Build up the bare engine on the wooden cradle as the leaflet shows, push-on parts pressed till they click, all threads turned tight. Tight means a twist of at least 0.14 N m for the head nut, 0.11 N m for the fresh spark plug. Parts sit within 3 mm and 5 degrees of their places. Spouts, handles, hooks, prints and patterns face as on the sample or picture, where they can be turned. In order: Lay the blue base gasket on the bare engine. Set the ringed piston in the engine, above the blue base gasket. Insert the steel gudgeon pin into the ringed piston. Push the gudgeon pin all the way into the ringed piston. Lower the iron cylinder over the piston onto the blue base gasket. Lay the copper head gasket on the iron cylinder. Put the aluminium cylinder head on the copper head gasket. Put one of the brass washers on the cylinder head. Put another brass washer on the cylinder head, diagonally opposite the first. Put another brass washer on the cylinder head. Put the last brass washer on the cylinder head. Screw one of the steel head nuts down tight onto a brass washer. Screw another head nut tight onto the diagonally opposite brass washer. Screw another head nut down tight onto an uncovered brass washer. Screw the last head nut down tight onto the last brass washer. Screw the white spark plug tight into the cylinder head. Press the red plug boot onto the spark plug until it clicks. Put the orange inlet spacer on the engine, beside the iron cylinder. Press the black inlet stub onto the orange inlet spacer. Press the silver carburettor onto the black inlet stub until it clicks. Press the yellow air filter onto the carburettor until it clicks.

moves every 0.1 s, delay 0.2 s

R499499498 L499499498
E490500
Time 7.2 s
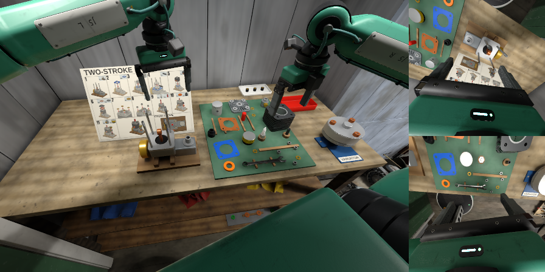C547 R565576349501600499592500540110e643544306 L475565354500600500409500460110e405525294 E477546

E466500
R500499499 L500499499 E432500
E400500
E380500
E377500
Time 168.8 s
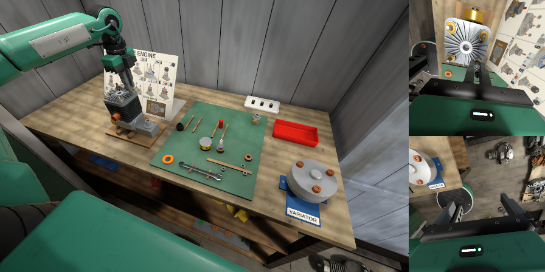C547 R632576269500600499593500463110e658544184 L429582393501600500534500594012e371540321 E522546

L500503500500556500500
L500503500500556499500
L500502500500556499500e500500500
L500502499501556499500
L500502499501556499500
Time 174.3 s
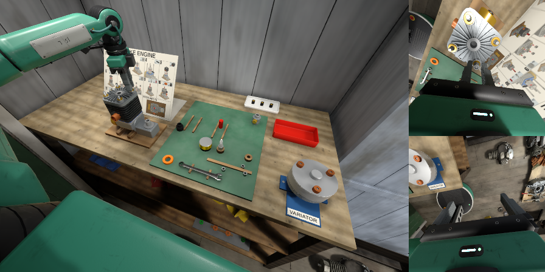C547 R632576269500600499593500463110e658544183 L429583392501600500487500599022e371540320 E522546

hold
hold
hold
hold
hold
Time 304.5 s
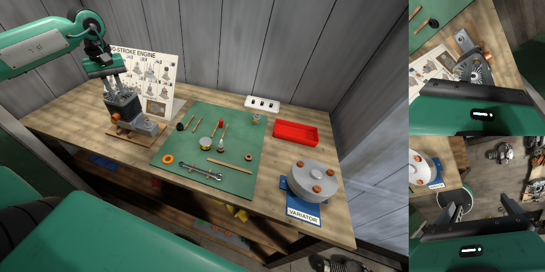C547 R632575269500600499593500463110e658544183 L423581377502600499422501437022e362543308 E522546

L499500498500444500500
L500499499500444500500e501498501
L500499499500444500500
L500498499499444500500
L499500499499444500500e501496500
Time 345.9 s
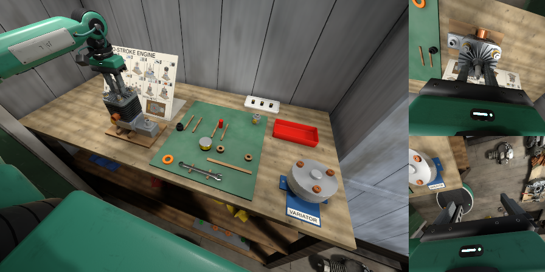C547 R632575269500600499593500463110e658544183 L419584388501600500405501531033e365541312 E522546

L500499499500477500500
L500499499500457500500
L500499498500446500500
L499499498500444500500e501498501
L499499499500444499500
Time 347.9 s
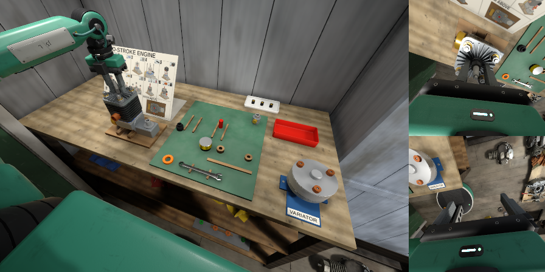C547 R632575269500600499593500463110e658544183 L419584388501600500600499507033e365540312 E522546

L500499499500444500500e501495500
L500499499500444499500
L500498499500444499500
L499499499499444500500
L499500499499444500500e502497502
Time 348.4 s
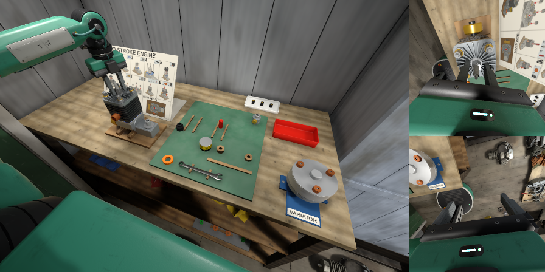C547 R632575269500600499593500463110e658544183 L419584388502600501557498582033e365539312 E522546

L500499499500447500500
L500499498500466500500
L500499498500487500500
L500499499500498500500
L500499499500500500467
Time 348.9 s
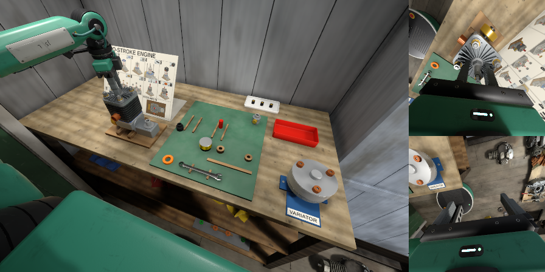C547 R632576269500600499593500463110e658544183 L419584388502600500480500598033e365539312 E522546

hold
hold
hold
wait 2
L500499498500522500500
L500499498500545500500e501499501
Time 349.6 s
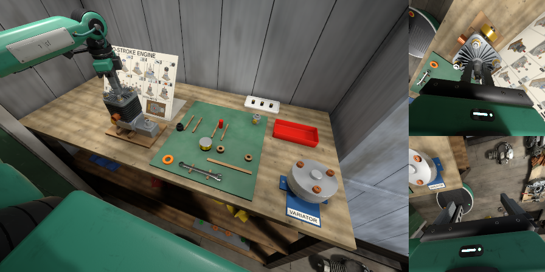C547 R632576269500600499593500463110e658544183 L419584388502600501479500598021e365539312 E522546

L500499499500556500500
L500499499501556500500
L500499499501556500500e501499501
L500499500501556500500
L500499500501556500500
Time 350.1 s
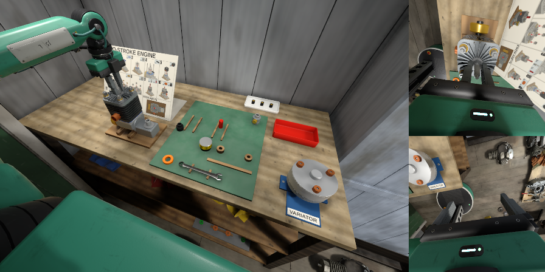C547 R632575269500600499593500463110e658544183 L419584388502600500556499583021e365540312 E522546

L500499500501556500500
L500499500501557500500e501499501
L501499500501557500500
L501499500501556499500
L502499500501556499500
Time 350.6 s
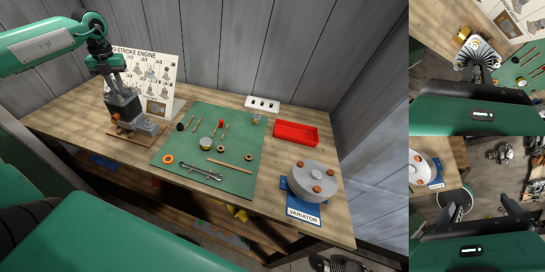C547 R632575269500600499593500463110e658544183 L419584387501600500600499506020e365540312 E522546

L502499500501556500500e501498501
L502499500501557499500
L502499500501557499500
L503499500501556499500
L503499499501556499500e500499500
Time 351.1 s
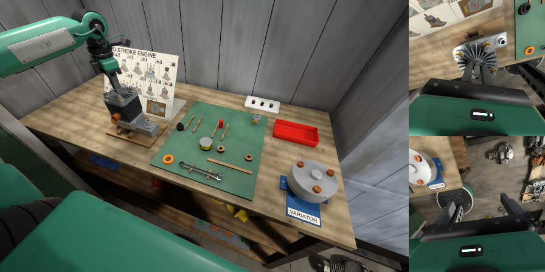C547 R632575269500600499593500463110e658544184 L418584388501600500550499413019e365541313 E522546

L503499499501557499500
L503499499501557499500
L503499499501556499500
L503499498500556499500e501500501
L503499498500557499500
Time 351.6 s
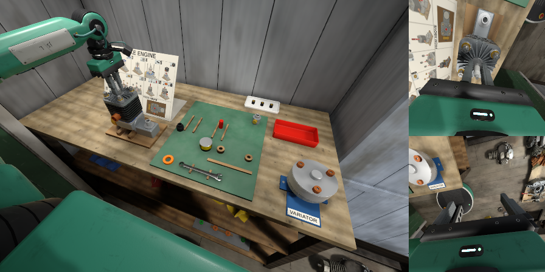C547 R632576269500600499593500463110e658544183 L418584388500600500454500411019e365542313 E522546

L503499498500557499500
L503499498500556499500e500500500
L502499498500556499500
L502499498500553499514
L502499498500534499500
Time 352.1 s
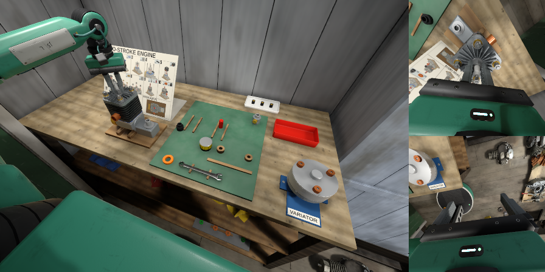C547 R632575269500600499593500463110e658544183 L419584388501600501400501492019e365541312 E522546

L502499498500514499500
hold
L499500498500496500500
L499500499500477500500e501498501
L500499499500457500500
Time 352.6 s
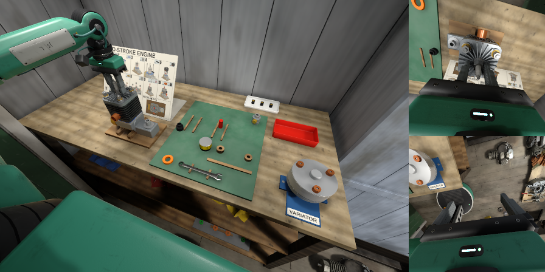C547 R632575269500600499593500463110e658544183 L419584388501600500405501532033e365542313 E522546

L500498499500446499500e501495500
L500499498500444499500
L500499499500444500500
L500499499499444500500
L500499499499444500500
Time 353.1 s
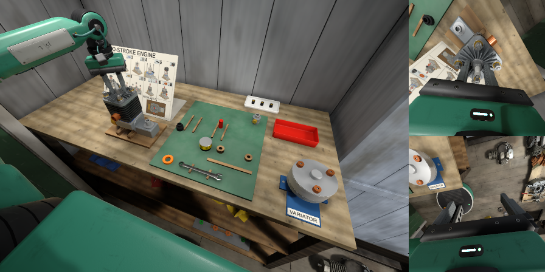C547 R632575269500600499593500463110e658544183 L419584388502600501411502454033e365541312 E522546

L500499499500444500500e501498501
L499499499500444500500
L500499499500443500500
L500499499500443499500e501496500
L500499499500444500500
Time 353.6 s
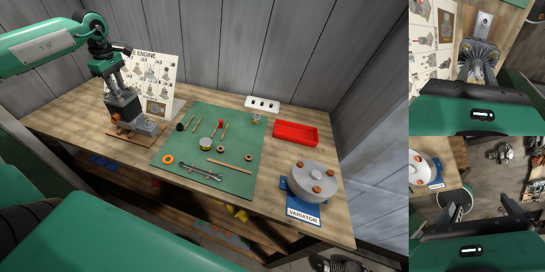C547 R632576269500600499593500463110e658544183 L419584388501600500492500400033e365541313 E522546

L500498499500444500500
L500499499500444500500
L499500499500444500500
L499500499500444500500e501496500
L500499499500444500500
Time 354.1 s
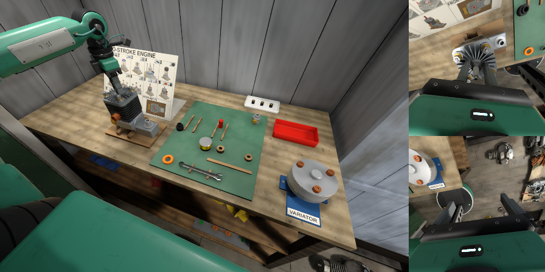C547 R632575269500600499593500463110e658544183 L419584388501600500574499432033e365540312 E522546

L500498499500444500500
L500499498500444500500
L500499499500444500500
L500499499500444499500e501495500
L500499499500444499500
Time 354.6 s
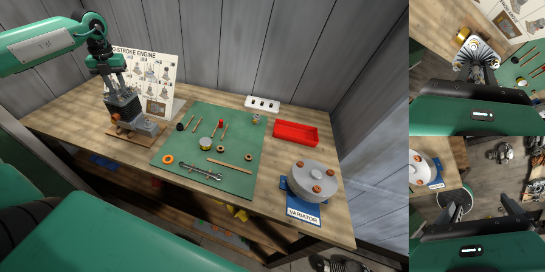C547 R632575269500600499593500463110e658544183 L419584388501600501594499535033e365540312 E522546

L500499499499444500500
L499500498499443500500
L499499499499443500500
L499499499500448500500e502497502
L500499499500467500500
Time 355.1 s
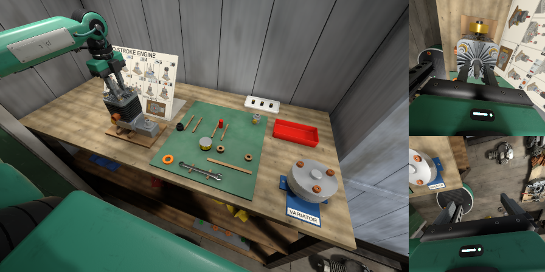C547 R632575269500600499593500463110e658544183 L419584388502600500520499598033e365540312 E522546

L500498499500487500500
L500499499
L500499499500500500467
hold
hold
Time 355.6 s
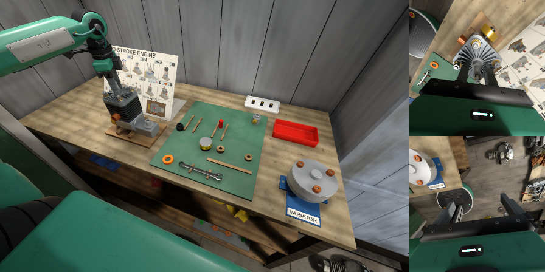C547 R632575269500600499593500463110e658544183 L419584388501600500480500598033e365539312 E522546

hold
hold
hold
L500499498500522500500
L500499498500545500500
L500499499501555500500e501499501
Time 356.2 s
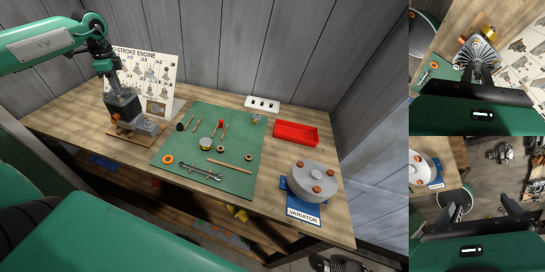C547 R632575269500600499593500463110e658544183 L419584388501600500482500598020e365539312 E522546

L500499499501556500500
L500499499501556500500
L500499500501556500500
L500499500501556500500e501499501
L500499500501556500500
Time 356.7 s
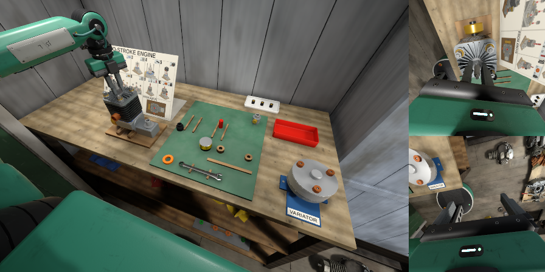C547 R632575269500600499593500463110e658544183 L419584387501600500572499569020e365540312 E522546

L501499500501556500500
L501499501501556499500
L501499501501557499500e500499500
L502499501501557499500
L502499500501556499500
